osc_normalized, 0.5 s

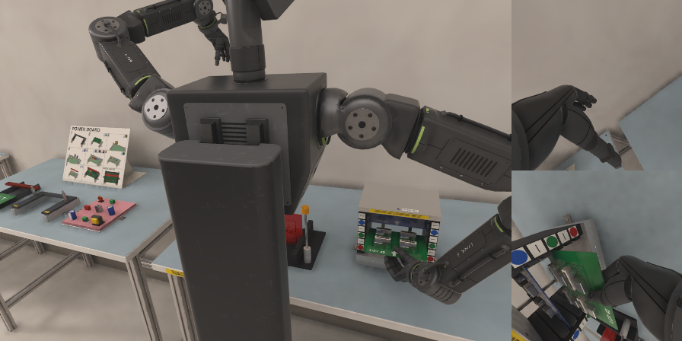R 272 -294 951, 82 54 18, 24 -4 -97, 0, tips 13 35 105, 18 46 106, 3 44 106, -11 42 102, -23 41 92. L 544 299 1438, 0 0 -100, -100 0 0, 81, tips 13 10 103, 18 -89 104, 3 -89 105, -11 -90 102, -24 -88 86. Base. Camera -557 -259 1559, 84 36 -40, 36 -93 -9

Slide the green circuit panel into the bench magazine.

[0.343, -0.015, -0.004, 0.025, 0.132, -0.008, 1.00, 0.000, 0.000, 0.000, 0.000, 0.000, 0.000, 0.000, 0.000, 0.000, 0.000, 0.000, 0.000, 0.000, 0.000, 0.000, 0.000, 0.000, 0.000, 0.000, 0.000, 0.000, -1.00, 0.000, 0.000, 0.000, 0.000, 0.000, 0.000, 0.000, 0.000, 0.000, 0.000, 0.000, 0.000, 0.000, 0.000, 0.000, 0.000, 0.000, 0.000]
